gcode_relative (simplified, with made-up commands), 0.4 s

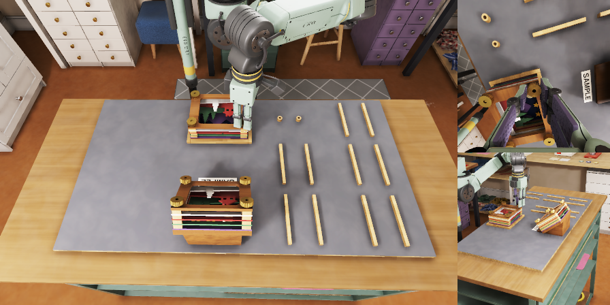R 569 -34 960, 0 0 -100, 87 -49 0, 24. Base. Camera 997 -160 1508, -52 10 -85, 22 98 -2

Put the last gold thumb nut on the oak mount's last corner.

G91 G1 X-0.3 Y0.0 Z-2.5 A0.0 B0.1 C-11.9 S17.9
